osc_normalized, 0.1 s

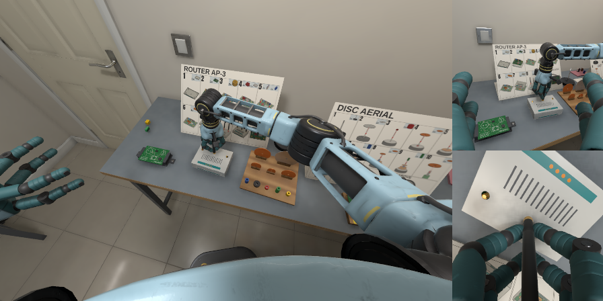R 539 -16 917, 3 1 -100, -10 99 0, 5, tips 17 -9 131, 19 12 131, -19 6 130, -19 -5 130. L 339 303 1181, 71 -70 -7, -70 -71 7, 112, tips 19 66 131, 19 -66 131, -19 -66 131, -19 66 131. Base. Camera 123 -9 1458, 57 -8 -81, -14 -99 0

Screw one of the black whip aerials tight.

[0.000, 0.000, 0.000, 0.000, 0.000, 0.000, 1.00, 0.000, 0.000, 0.000, 0.000, 0.000, 0.000, 0.000, 0.000, 0.000, 0.000, 0.000, 0.000, 0.000, 0.000, 0.000, 0.000, 0.000, 0.000, -1.00, 0.000, 0.000, 0.000, 0.000, 0.000, 0.000, 0.000, 0.000, 0.000, 0.000, 0.000, 0.000, 0.000, 0.000, 0.000]
